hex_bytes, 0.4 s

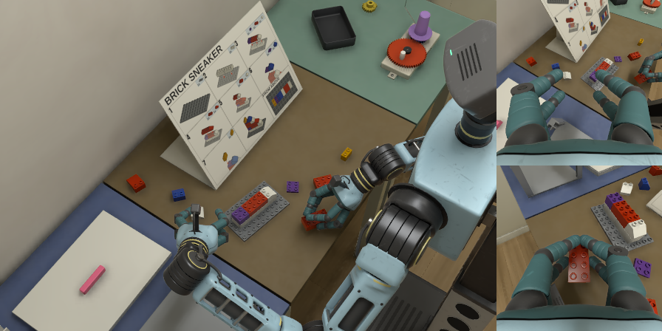R 134 1377 776, -76 57 -32, -39 0 92, 0, tips 19 -5 131, 19 8 131, -19 22 131, -19 -23 131. L -119 1237 690, 8 57 82, 100 -1 -9, 44, tips 19 30 131, 19 -30 131, -19 -31 131, -19 30 131. Base. Camera 1446, -2 83 56, 100 2 0

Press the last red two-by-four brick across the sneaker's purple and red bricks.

8068007FB800800800FFF80080080080080080080080080080080080080080080080080080099E800800800800800800800800800800800800800800800
